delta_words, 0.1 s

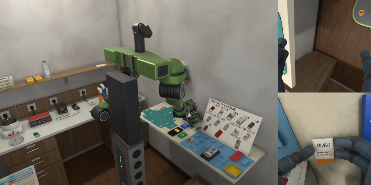R 438 1030 1417, 2 100 -3, -48 4 88, 32, tips 0 -25 129, 12 24 131, -12 23 131. L -32 981 1383, 33 89 30, -66 45 -60, 126, tips 0 75 145, 12 -74 147, -12 -74 147. Base. Camera 1931, -2 41 91, 100 6 0

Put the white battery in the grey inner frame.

R right 0 close 6t500505500i500495500m500495500 L right 0 tipaway 0
